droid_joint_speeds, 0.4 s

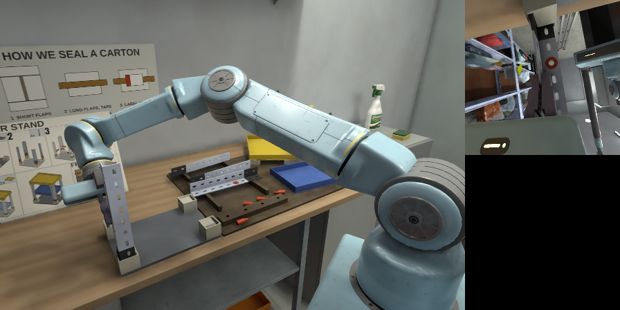R joints 9 69 53 63 -50 113 -159, 581 203 136, -64 28 -71, -40 -92 0, 2. Torso joints 580. Base. Camera 90 480 480, 52 -77 -38, -83 -56 -1

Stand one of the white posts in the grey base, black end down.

[0.00, 0.00, 0.00, 0.00, 0.00, 0.00, 0.00, 0.75, 0.000, 0.000, 0.000, 0.000]
